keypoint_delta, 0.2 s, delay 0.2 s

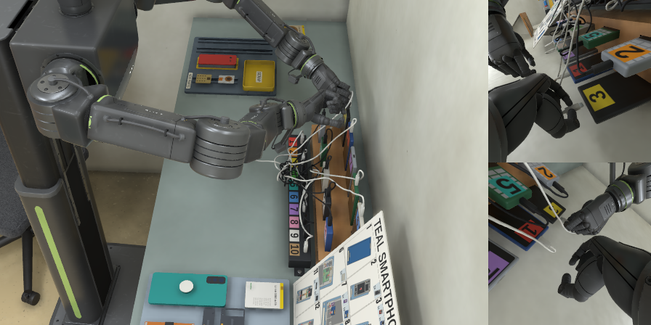R 240 876 1023, 97 14 -22, 22 0 98, 9, tips 14 24 90, 15 55 91, 5 36 63, -8 34 56, -18 33 50. L 273 928 1142, 90 43 -7, 6 4 100, 2, tips 14 -28 91, 15 -48 93, 5 -37 54, -9 -36 48, -19 -35 43. Base. Camera 1109, 0 71 71, 100 0 0

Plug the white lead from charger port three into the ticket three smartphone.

R500500500501500504499500496t500500501i500500500m500500500r500500499l501500499 L501495500496509495496509504t501494497i501506496m500500500r500500500l501500499 B500500500
